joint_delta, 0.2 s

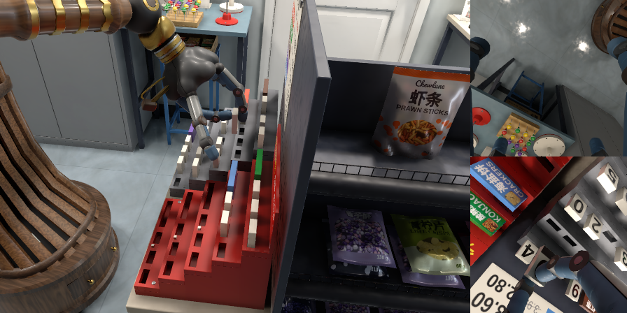R joints 35 87 -101 102 49 -62 -21, 836 -68 219, 59 11 -80, -19 98 0, 195, tips 0 -142 158, -10 0 161, 0 140 160, -31 1 184. L joints -9 100 79 117 -104 -95 -20, 426 615 403, 0 0 -100, 0 -100 0, 195, tips 0 110 179, 110 0 179, 0 -110 179, -110 0 179. Torso joints 380. Camera 1040 -727 665, -21 75 -62, 96 29 4

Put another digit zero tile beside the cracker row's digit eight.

R550504497499518532454500t500500500i499500499m500500500r503500499 L500498502501503502500500 T503
